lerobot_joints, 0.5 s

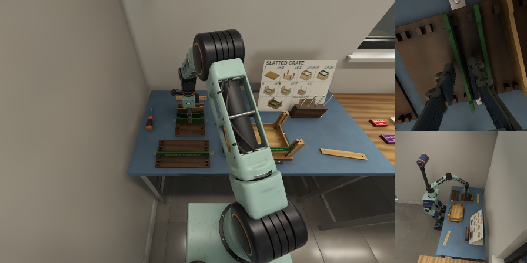R joints -18 52 0 80 0 48 -72, 591 180 42, 1 0 -100, 100 0 1, 23. Torso joints 368. Base. Head 0 53. Camera -5 135 688, 61 0 -79, 0 -100 0
{"j1.pos": -18.0, "j2.pos": 51.8, "j3.pos": -0.2, "j4.pos": 80.2, "j5.pos": 0.1, "j6.pos": 47.6, "j7.pos": -72.4, "grip.pos": 17, "t1.pos": 367.9, "forward.pos": 0.0, "left.pos": 0.0, "turn_left.pos": 0.0, "pan.pos": 0.0, "tilt.pos": 52.6}

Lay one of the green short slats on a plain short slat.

{"j1.pos": -18.0, "j2.pos": 51.7, "j3.pos": -0.2, "j4.pos": 80.2, "j5.pos": 0.1, "j6.pos": 47.8, "j7.pos": -72.4, "grip.pos": 0, "t1.pos": 367.9, "forward.pos": -0.1, "left.pos": -0.2, "turn_left.pos": 0.0, "pan.pos": 0.1, "tilt.pos": 52.6}
